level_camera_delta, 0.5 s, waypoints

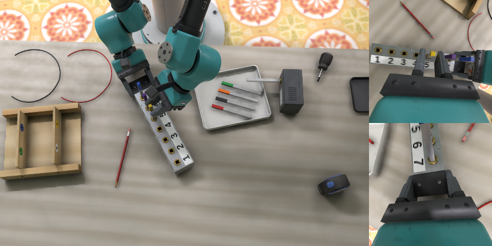R -165 1115 507, 37 59 -71, -89 0 -46, 60. L -112 1024 407, -63 71 -32, -45 0 89, 23. Camera 1140, -3 94 33, 100 3 0

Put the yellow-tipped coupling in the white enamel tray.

R500501500500500500490 L500498500500500500477
